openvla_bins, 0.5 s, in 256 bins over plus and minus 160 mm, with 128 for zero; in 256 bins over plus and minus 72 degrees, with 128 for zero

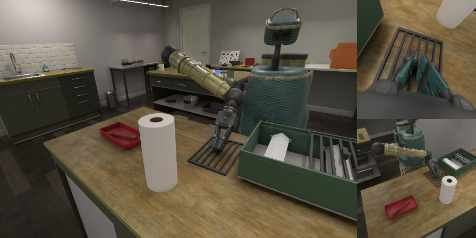R 168 112 770, -37 90 -23, -82 -19 54, 12. Camera 453, -4 -92 -39

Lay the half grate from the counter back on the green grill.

127 103 117 128 128 128 0
